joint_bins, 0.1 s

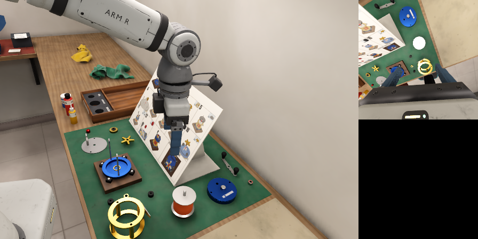R joints -13 7 109 0 64 16, 484 100 1078, 0 0 -100, -5 -100 0, 90. Torso joints 471. Base. Camera 365 -366 1450, 23 80 -55, 97 -23 7

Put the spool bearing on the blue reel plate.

131 141 116 128 127 132 125 128 128 128 128
